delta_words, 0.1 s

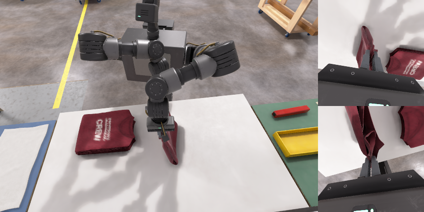R -3 671 583, 6 100 1, -100 5 2, 6. L -4 671 354, 5 100 0, -100 5 1, 10. Base. Camera 956, -2 79 62, 100 3 0

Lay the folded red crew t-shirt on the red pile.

R left 3 up 22 tipleft 2 close 2 L left 3 up 22 tipleft 2 close 4 B500500500
